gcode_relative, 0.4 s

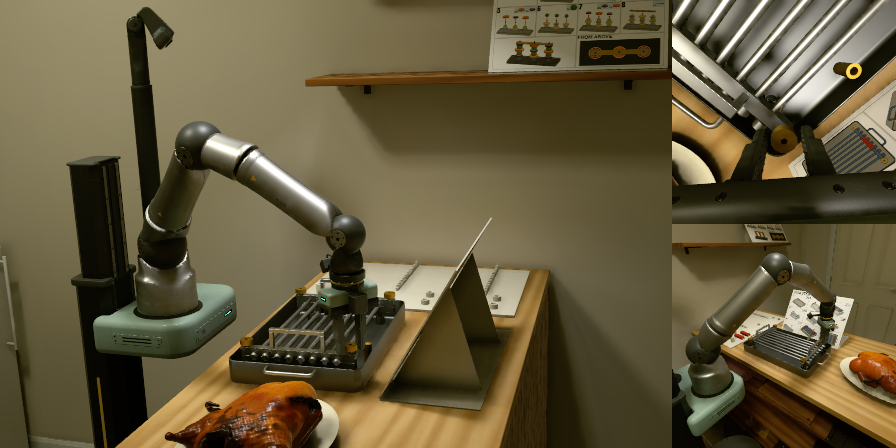R 574 -231 84, 0 0 -100, 64 77 0, 35. Base. Camera 1052 -1711 690, -31 92 -23, 95 31 -4

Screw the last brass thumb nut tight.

G91 G1 X-0.1 Y-0.1 Z-0.9 A0.0 B0.0 C-1.6 S0.2
